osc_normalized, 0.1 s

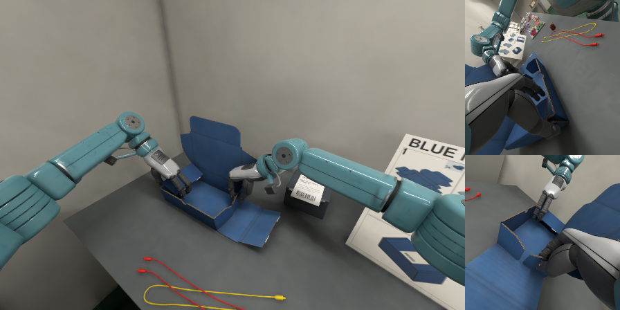R 624 51 844, -3 12 -99, 44 90 9, 0, tips 13 44 123, 19 54 125, 5 56 124. L 630 256 850, 13 -3 -99, 28 96 0, 68, tips 15 -4 125, 22 -88 126, 3 -87 125. Base. Head 8 31. Camera 218 12 1245, 85 11 -52, 13 -99 0

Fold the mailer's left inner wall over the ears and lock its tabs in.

[0.000, 0.000, 0.000, 0.000, 0.000, 0.000, 1.00, 0.000, 0.000, 0.000, 0.000, 0.000, 0.000, 0.000, 0.000, 0.000, -0.015, -0.017, 0.006, -0.044, 0.000, 0.012, -0.44, 0.000, 0.000, 0.000, 0.000, 0.000, 0.000, 0.000, 0.000, 0.000, 0.000, 0.000, 0.000, 0.000, 0.000]
